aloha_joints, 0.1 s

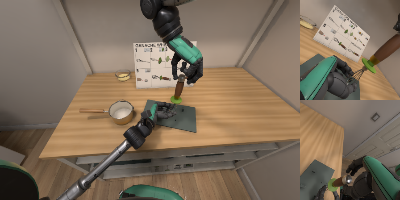R joints 133 3 -122 77 124 -110 157, 456 -50 298, -4 2 -100, -19 -98 -2, 31, tips 15 23 125, 24 69 126, 5 70 126, -10 42 58, -22 41 52. L joints -1 20 -35 120 -13 -28 108, 454 -37 119, 39 -89 -25, -92 -40 1, 21, tips 16 -27 124, 20 -61 125, 4 -63 126, -13 -55 121, -28 -59 109. Torso joints 286. Base. Head 9 41. Camera 119 13 522, 69 11 -72, 15 -99 -1
[-0.010, 0.354, -0.613, 2.101, -0.235, -0.497, 1.888, 0.21, 0.016, -0.027, 0.124, 0.020, -0.061, 0.125, 0.004, -0.063, 0.126, -0.013, -0.055, 0.121, -0.028, -0.059, 0.109, 2.319, 0.047, -2.131, 1.341, 2.157, -1.922, 2.732, 0.33, 0.015, 0.023, 0.125, 0.024, 0.069, 0.126, 0.005, 0.070, 0.126, -0.010, 0.042, 0.058, -0.022, 0.041, 0.052, 0.286, 0.000, 0.000, 0.000, 0.151, 0.720]

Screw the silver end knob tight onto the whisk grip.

[-0.010, 0.354, -0.613, 2.103, -0.235, -0.500, 1.887, 0.06, 0.019, -0.052, 0.116, 0.020, -0.048, 0.121, 0.005, -0.047, 0.117, -0.013, -0.059, 0.123, -0.028, -0.059, 0.109, 2.376, 0.135, -2.084, 1.547, 1.976, -1.798, 2.483, 0.41, 0.015, 0.019, 0.124, 0.024, 0.073, 0.126, 0.005, 0.073, 0.126, -0.010, 0.040, 0.063, -0.021, 0.040, 0.057, 0.285, 0.000, 0.000, 0.000, 0.150, 0.720]
